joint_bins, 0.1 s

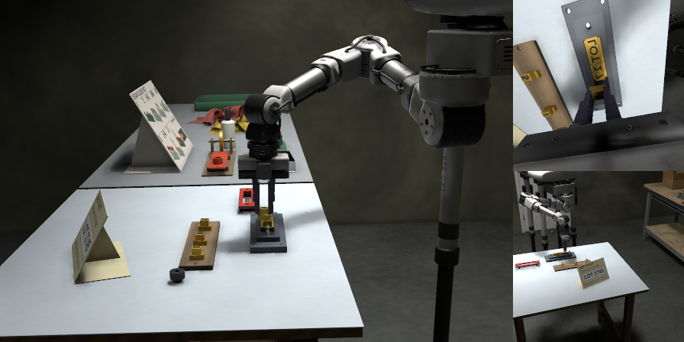R joints 97 108 -97 125 -80 74 135, 566 -224 79, 1 -1 -100, -95 32 -1, 19. Torso joints 605. Base. Camera 1022 1054 506, -32 -92 -24, -94 33 -3

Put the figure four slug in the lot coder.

129 127 126 129 125 126 129 0 128 128 128 128
